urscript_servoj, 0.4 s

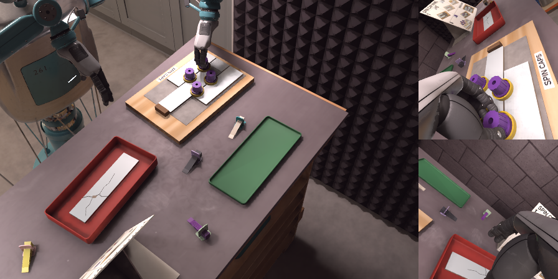R joints 129 18 -80 96 -98 98 -103, 508 -27 250, 0 0 -100, 100 0 0, 96, tips 15 -12 123, 21 106 124, 4 106 125. L joints 132 81 -117 100 118 -64 -42, 482 382 65, 0 2 -100, -57 82 1, 21, tips 16 -29 124, 24 -65 125, 6 -65 125. Torso joints 224. Base. Camera 1367 -391 1130, -46 41 -79, 69 72 -3
servoj([2.2532, 0.3079, -1.3965, 1.6732, -1.7171, 1.7082, -1.8001]) # right
rq_move(0) # right
set_thumb([0.015, -0.012, 0.123]) # right
set_index([0.021, 0.106, 0.124]) # right
set_middle([0.004, 0.106, 0.125]) # right
servoj([2.2989, 1.4063, -2.0354, 1.7435, 2.0648, -1.1148, -0.7393]) # left
rq_move(199) # left
set_thumb([0.016, -0.029, 0.124]) # left
set_index([0.024, -0.065, 0.125]) # left
set_middle([0.006, -0.065, 0.125]) # left
set_torso([0.224])
set_base([0.000, 0.000, 0.0000])

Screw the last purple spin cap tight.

servoj([2.2522, 0.3080, -1.3969, 1.6726, -1.7172, 1.7075, -1.8008]) # right
servoj([2.1197, 1.0998, -1.9642, 1.3041, 2.3793, -1.6001, -1.6709]) # left
rq_move(239) # left
set_thumb([0.015, -0.048, 0.118]) # left
set_index([0.022, -0.056, 0.122]) # left
set_middle([0.005, -0.056, 0.122]) # left
